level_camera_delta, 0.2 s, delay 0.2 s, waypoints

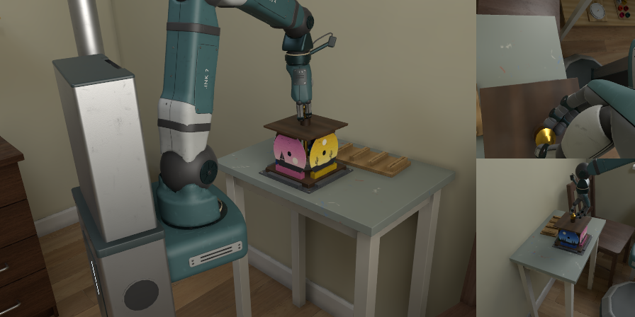R 158 374 1187, 11 80 59, -15 61 -78, 22, tips 16 27 124, 24 63 125, 6 65 126. Base. Camera 565, -2 39 92, 100 6 0

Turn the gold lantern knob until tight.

R499500502500527500486t501512497i499496499m500493498 B500500500
